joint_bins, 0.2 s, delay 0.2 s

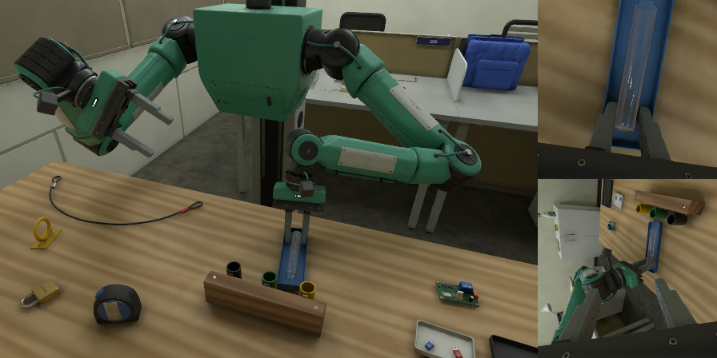R joints 59 11 -31 90 -87 93 37, 590 39 1063, -20 82 -54, 35 -46 -82, 62. L joints 32 55 -46 132 -134 98 72, 457 274 799, 27 6 -96, 24 -97 0, 25. Torso joints 566. Camera 1033 443 1319, -79 -33 -52, -39 92 1

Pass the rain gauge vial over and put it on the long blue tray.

128 128 128 128 128 128 128 144 141 128 132 133 143 140 132 58 128
